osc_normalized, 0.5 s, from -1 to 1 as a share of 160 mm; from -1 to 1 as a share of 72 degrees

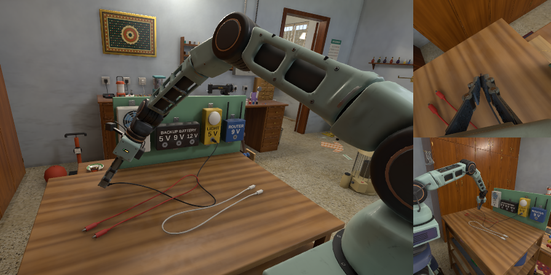R 673 323 69, 18 51 -84, 95 -32 0, 11. Base. Camera -43 327 470, 84 -43 -33, -44 -90 6

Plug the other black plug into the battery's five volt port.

[0.025, -0.648, 0.364, -0.177, 0.124, -0.444, 1.00, 0.000, 0.000, 0.000]
